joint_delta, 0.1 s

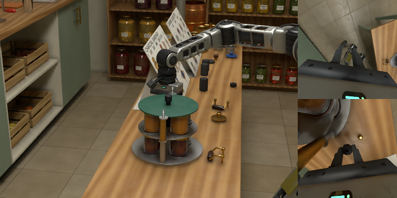R joints 84 57 -96 86 88 -79 -23, 486 -339 67, 0 0 -100, 79 -61 0, 29. L joints 95 95 -66 125 -72 114 69, 268 390 274, 0 0 -100, 57 -82 0, 30. Torso joints 337. Base. Camera 829 1324 774, -15 -92 -36, -99 16 1

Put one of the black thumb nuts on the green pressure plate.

R571510503515534434501471 L502498503498503505502500 T497 B500500500
